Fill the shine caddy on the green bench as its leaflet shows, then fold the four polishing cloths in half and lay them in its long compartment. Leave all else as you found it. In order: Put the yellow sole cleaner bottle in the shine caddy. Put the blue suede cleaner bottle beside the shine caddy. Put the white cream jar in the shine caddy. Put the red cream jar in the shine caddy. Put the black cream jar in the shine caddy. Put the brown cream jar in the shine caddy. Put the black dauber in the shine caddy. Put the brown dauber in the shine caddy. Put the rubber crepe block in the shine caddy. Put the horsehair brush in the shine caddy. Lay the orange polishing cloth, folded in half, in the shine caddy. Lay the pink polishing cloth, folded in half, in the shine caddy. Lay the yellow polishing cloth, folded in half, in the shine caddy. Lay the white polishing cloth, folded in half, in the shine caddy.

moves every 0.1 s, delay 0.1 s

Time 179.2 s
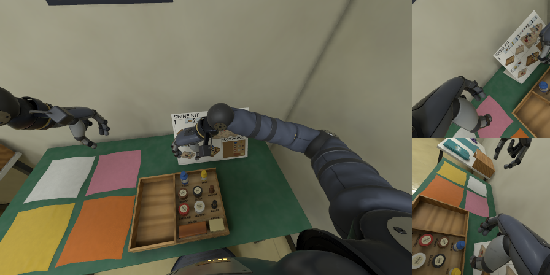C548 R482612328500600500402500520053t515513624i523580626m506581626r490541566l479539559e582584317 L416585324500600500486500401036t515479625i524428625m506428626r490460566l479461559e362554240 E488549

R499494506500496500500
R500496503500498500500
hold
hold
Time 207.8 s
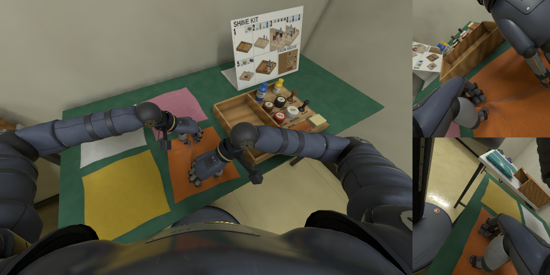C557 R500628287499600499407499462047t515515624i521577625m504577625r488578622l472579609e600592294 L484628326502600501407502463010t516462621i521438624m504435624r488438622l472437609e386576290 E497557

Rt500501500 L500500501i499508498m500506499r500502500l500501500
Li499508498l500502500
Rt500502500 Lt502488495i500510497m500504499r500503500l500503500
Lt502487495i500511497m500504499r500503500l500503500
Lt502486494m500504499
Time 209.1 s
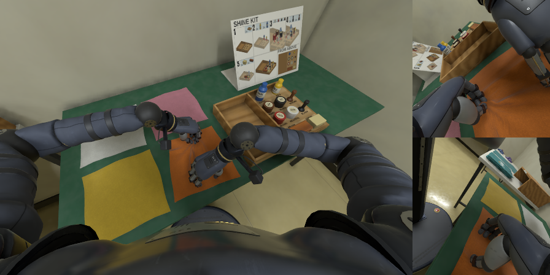C557 R500628287499600500407499462046t515516625i521577625m504577625r488578622l472579609e599592294 L484628326502600501407502463000t516455621i521442625m504443624r488446622l472444609e386576290 E497557

Rt500504500 Li498514495
hold
Rt500505500 Li499515495
Lt502482492m500506498r500501500
Li499515494l500501500
Rt500505499 Li498515494m500507497r500501500
Lt502481491i498516494r500501500
Lt502481491l501501500
hold
hold
Lr500501500
Rt501506500
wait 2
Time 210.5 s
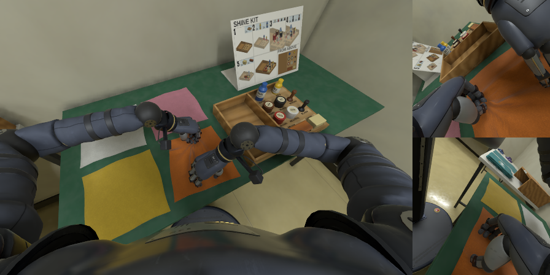C557 R500628288499600500407499462044t515518624i521577625m504577625r488578622l472579609e599592294 L484628326502600501407502463000t516455622i520442626m504443625r488449622l473446609e386576290 E497557

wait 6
Rt501506499
hold
hold
R499501500
hold
hold
hold
Rt500503500
hold
Rt500502500
hold
hold
Rt499501500
hold
hold
R499501500
R499500500t499500500
hold
hold
hold
Rt500496501i500503500m500504500r500503500l500504500
Rt500495501
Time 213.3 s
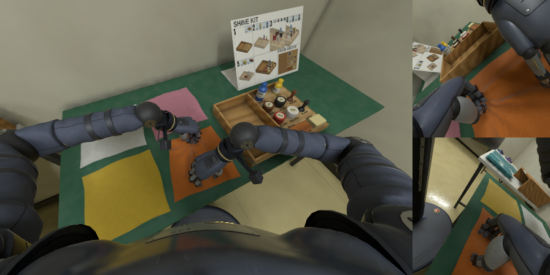C557 R500628287498600499407498462044t515518624i521577625m504577625r488578622l472580609e600592294 L484628326502600501407502463000t516455622i520442626m504443625r488449622l473446609e386576290 E497557

Rt500494500i500503500m500503500
hold
Rt500495500
hold
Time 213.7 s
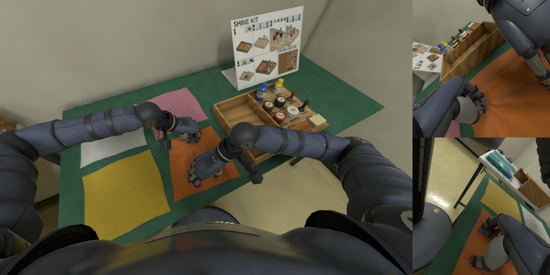C557 R500628287498600499407498462053t515513625i521580625m504581625r488580622l472583609e600592294 L484628326502600501407502463000t516455622i520442626m504443625r488449622l473446609e386576290 E497557

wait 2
Rt500504500i500495500m500495500r500495500l500496500
R500501500t500505500
Ri500495500m500495500r500495500l500496500
Rt500505500i500495500m500495500r500495500l500496500
Ri500495500m500495500r500495500l500496500
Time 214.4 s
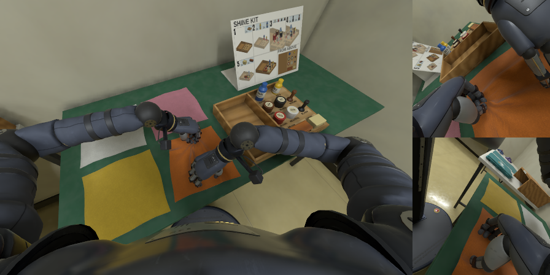C557 R500628287499600499407499462046t514514625i521575625m504575625r488575622l472579609e599592294 L484628326502600501407502463000t516455622i520442626m504443625r488449622l473446609e386576290 E497557

Rt501505500i500495500m500495500r500495500l500495500
Rt501506499i500495500m500495500r500495500l500495500
Rt501507499i500495500m500495500r500495500l500495500
Ri500495500m500495500r500495500l500495500
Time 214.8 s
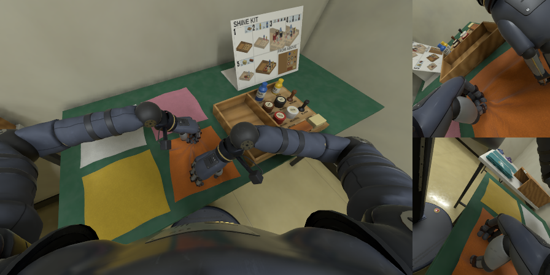C557 R500628287499600499407499462039t515515625i521569625m504569625r488569622l472573609e599592294 L484628326502600501407502463000t516455622i520442626m504443625r488449622l473446609e386576290 E497557

Rt500506500i500495500m500495500r500495500l501495500
Ri500495500m500495500r500495500l501495500
Rt500506500i500495500m500495500r500495500l500494500
Rt500507500i500494500m500495500r500495500l500495500
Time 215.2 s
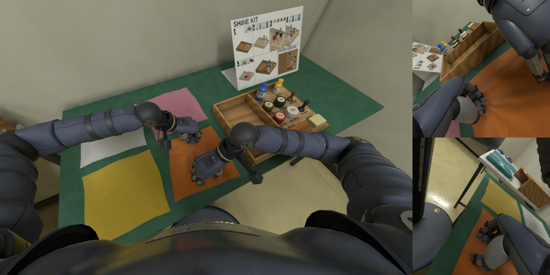C557 R500628287499600499407498462029t515519625i521563626m504563625r488563622l473567609e599592294 L484628326502600501407502463000t516455622i520442626m504443625r488449622l473446609e386576290 E497557

Rt500508500i500494500m500495500r500495500l500495500
Rt500508500i500494500m500495500r500495500l500494500
Rt500503499i500494500m500495500r500495500l500494500
Ri500494500m500495500r500495500l500494500
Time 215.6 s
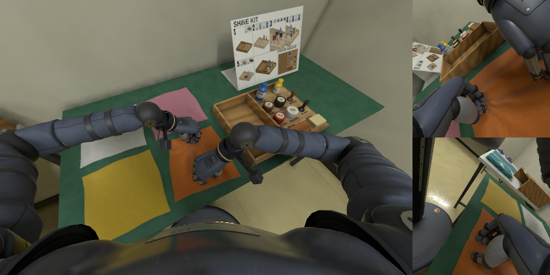C557 R500628287499600499407499462019t515522625i521555626m504556625r488556622l472559609e599592294 L484628326502600501407502463000t516455622i520442626m504443625r488449622l473446609e386576290 E497557

Ri500493499m500495500r500495500l500494500
Ri500494498m500495500r500495500l500494500
Rm500495500r500495500l501495500
R500501501t501513498i500496498m500498498
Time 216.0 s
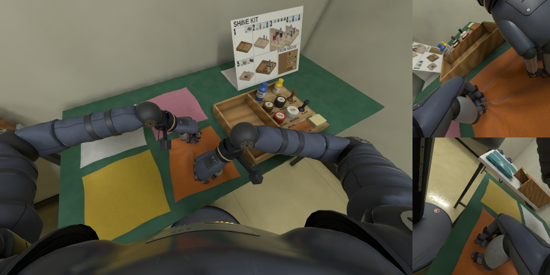C557 R500628287499600499407498462012t515522624i521548625m504551626r488551622l472552610e599592294 L484628326502600501407502463000t516455622i520442626m504443625r488449622l473446609e386576290 E497557

Rt503530491i499490495m501494496
Rt505543482i498484491m501489494
Rt506540479i498483489m501489494
Rt507537480m500492496
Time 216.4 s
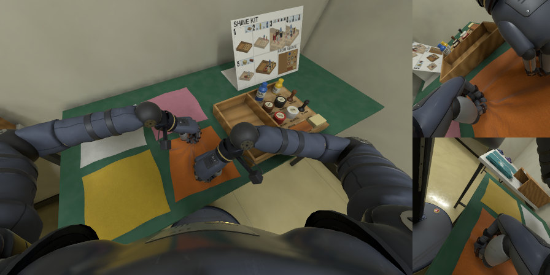C557 R500628287498600499407498462000t513537622i520542623m505544622r488547622l473549610e600592294 L484628326502600501407502463000t516455622i520442626m504443625r488449622l473446609e386576290 E497557

Rt508536480m501491495
Ri497480488
Rm501490495
Rt507534480
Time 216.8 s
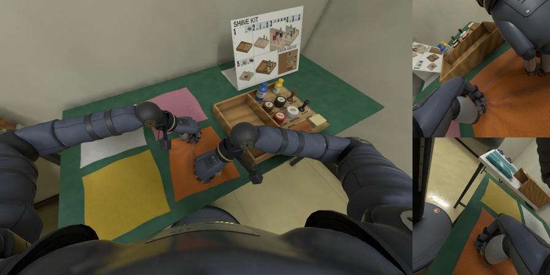C557 R500628287498600499407498462000t513541621i521545624m504544623r488547622l473549610e600592294 L484628326502600501407502463000t516455622i520442626m504443625r488449622l473446609e386576290 E497557

Rt507534480 L500500500
hold
hold
hold
hold
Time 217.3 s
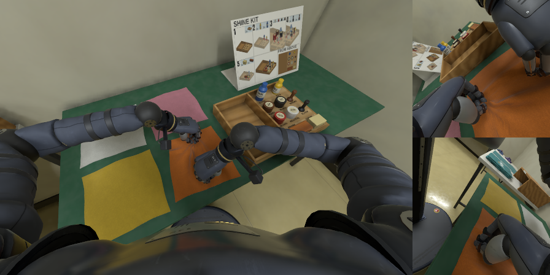C557 R500628287498600499407498462000t513542621i521545624m504544624r488547622l473549610e600592294 L484628326502600501407502463000t516455622i520442626m504443625r488449622l473446609e386575290 E497557

R500497501
R499493502t507533482m502491494l499500500
R499491502t505520491i499493496m500502499r498510502l497509502
R499492502t502490502i502520503m499525503r498525502l497524503
Rt502465503i502541502m499540502r500541500l500536500
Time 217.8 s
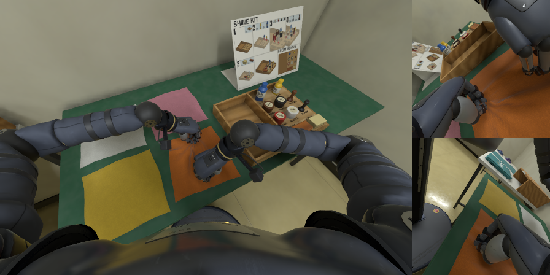C557 R500626288498600499407498462000t513542622i522546624m503546624r487549622l472551610e599591295 L484628326502600501407502463000t516455622i520442626m504443625r488449622l473446609e386575290 E497557

Rt501460504i500538501m501534502r500530498l502530497
R500500500t500472501i498525498m502517499r502516498
Rm501509498r501506498l502507498
hold
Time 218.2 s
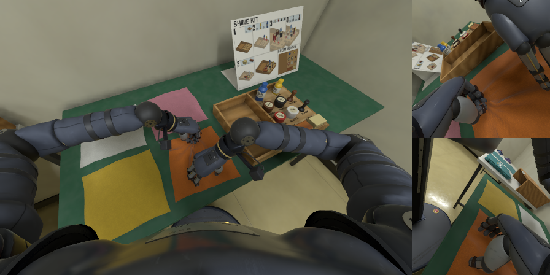C557 R499625288498600499407498462063t515507625i523586626m504584626r487587622l472586610e599591296 L484628326502600501407502463000t516455622i520442626m504443625r488449622l473446609e386575290 E497557

Ri499501500
Rm500502500l500502499
hold
hold
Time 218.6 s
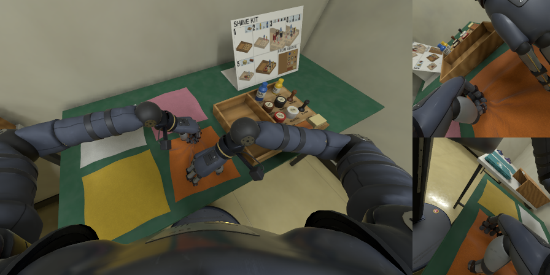C557 R499625288498600499407498462070t515504624i521589625m504589625r487590621l473590609e599591296 L484628326502600501407502463000t516455622i520442626m504443625r488449622l473446609e386575290 E497557

hold
R500501500l499504499
R500502500
R500504500
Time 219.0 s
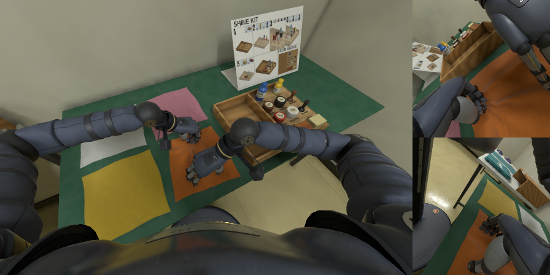C557 R499625288498600499407498462070t515504624i521589625m504589625r487590621l473589609e599591296 L484628326502600501407502463000t516455622i520442626m504443625r488449622l473446609e386575290 E497557

R500505500
R500506500500500499500
R500506501
R500505500
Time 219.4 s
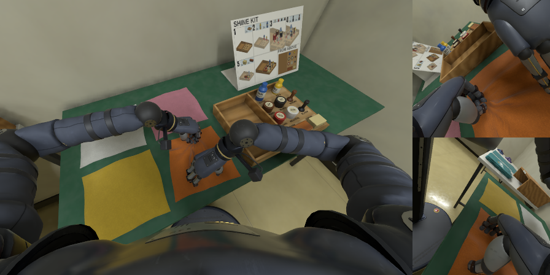C557 R499627289499600499407499462070t515504624i521589625m504589625r487590621l472592608e599592295 L484628326502600501407502463000t516455622i520442626m504443625r488449622l473446609e386575290 E497557

R500503500
R500502500
R500501500
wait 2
Rt500506500i500497500m500499500r500493500l500494501
Rt501516500i500492500m500496500
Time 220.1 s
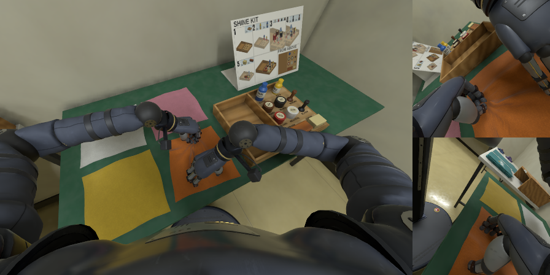C557 R499628289499600499407499462070t515504624i521589625m504589625r488590621l472591608e599592295 L484628326502600501407502463000t516455622i520442626m504443625r488449622l473446609e386575290 E497557

Rt501526498i500487500m500493500
R500501500500500500500t501525498i500488500m500492500r500497500l500497500
Rt501516498m500493500r500494500l500494500
Rt501504499i500498499r500496500l500496500
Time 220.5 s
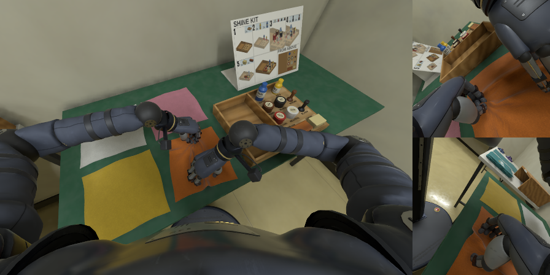C557 R500628289500600500407500462043t515523624i521577625m504584625r488583621l472585609e599592295 L484628326502600501407502463000t516455622i520442626m504443625r488449622l473446609e386575290 E497557

R500501500t500492501i500503500m500499500r500500501l500501500
Rt499484502i500508500m500502500r500505500l500505500
Rt499483501i500509500m500503500r500505500
Rt499484501i500506500l500503500
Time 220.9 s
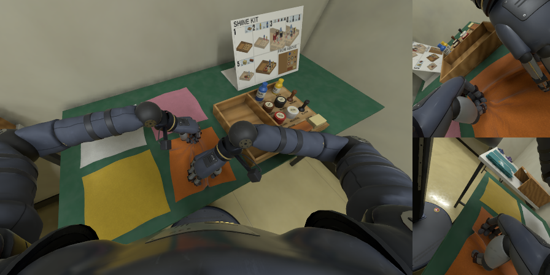C557 R499628288499600499407499462045t516521624i521580625m504582625r488582622l472585610e599592295 L484628326502600501407502463000t516455622i520442626m504443625r488449622l473446609e386575290 E497557

Rt500485500
Rt500488500
Rt500490500
Rt500504500i500498500m500499500r500495500l500494500
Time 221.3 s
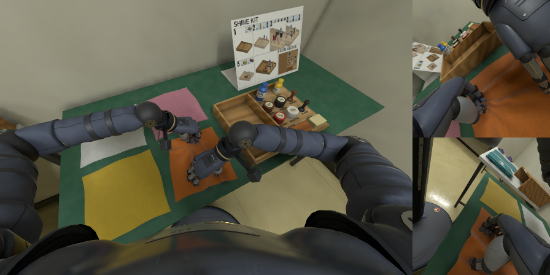C557 R499628288499600500407499462062t515508624i521584625m504584625r488584621l472587610e599592295 L484628326502600501407502463000t516455622i520442626m504443625r488449622l473446609e386575290 E497557

Rt501518499i500493500m500496500
Rt502533495i500485499m500492499
Rt503543489i500480497m500489498r500498500
Rt503534489i500482496m500488498r500494500l500495500
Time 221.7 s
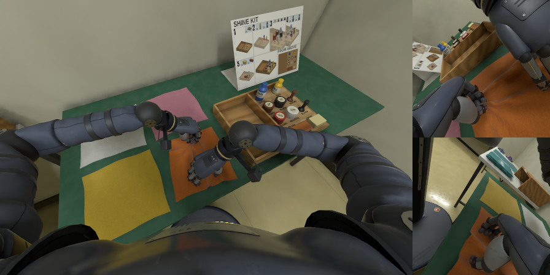C557 R499628289500600500407500462044t515520624i521577625m504581625r488580621l472581610e599592295 L484628326502600501407502463000t516455622i520442626m504443625r488449622l473446609e386575290 E497557

Rt498479504i500508501m500501501r500499500l501500500
Rt497467509i500516503m500506502r500502500l500502500
Rt498467507i500515503
Rt500485501i500509501m500505501
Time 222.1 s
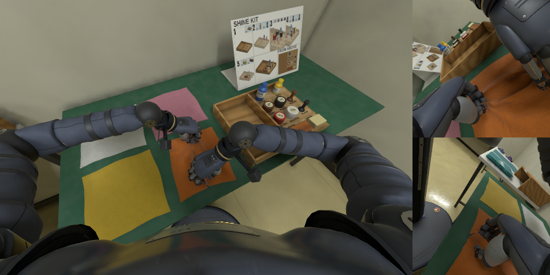C557 R499628289499600499407499462032t515527623i521573625m504575624r488578622l472580610e599592295 L484628326502600501407502463000t516455622i520442626m504443625r488449622l473446609e386575290 E497557

Rt500489500i500503500
R500500500t500492500m500501500
hold
L500500500
